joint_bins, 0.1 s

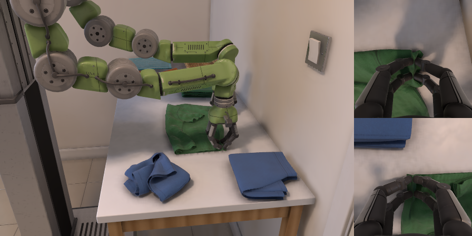R joints -8 2 61 31 142 114 -29, 558 -130 792, 1 0 -100, -100 1 -1, 0, tips 18 -9 143, 18 7 142, -18 8 143, -18 -8 143. L joints -8 29 33 29 145 109 -59, 631 124 793, 1 0 -100, 85 -52 1, 0, tips 18 9 143, 18 -6 142, -18 -6 142, -18 9 143. Torso joints 689. Base. Camera 308 -978 1336, 10 89 -45, 99 -12 -1

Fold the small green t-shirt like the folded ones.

128 127 128 128 128 128 128 0 128 128 128 128 128 128 128 128 128 128 128 128 128 128 128 128 128 128 128 0 128 128 128 128 128 128 128 128 128 128 128 128 128 128 128 128
